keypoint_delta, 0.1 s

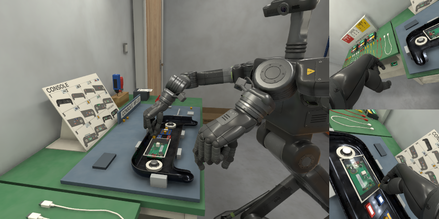R -44 357 747, 0 100 -1, -94 -1 -34, 0, tips 15 41 125, 16 54 126, 7 43 74, -10 40 66, -21 39 60. L 114 261 381, 0 100 0, 99 0 12, 24, tips 15 -19 124, 15 -74 125, 6 -43 74, -10 -40 66, -21 -39 59. Base. Camera 428, 0 32 95, 100 -1 0

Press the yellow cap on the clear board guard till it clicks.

R501512501502500500502500500t500509497i501493497m500500498r500500498l500500498 L501500500505499501496499500t500501500i499500500m500500500r500500500l500499499 B500500500
